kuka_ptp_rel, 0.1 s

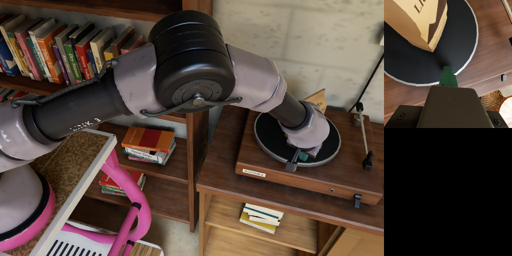R joints -17 61 22 80 -7 23 -47, 853 344 15, 19 42 -89, 92 -39 0, 0. Camera 706 -307 708, -21 68 -70, 96 29 -1

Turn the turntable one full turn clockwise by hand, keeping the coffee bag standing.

PTP_REL {A1 -2.21, A2 -1.76, A3 -1.78, A4 3.68, A5 2.32, A6 -3.56, A7 4.32}
GRIP(0.3)
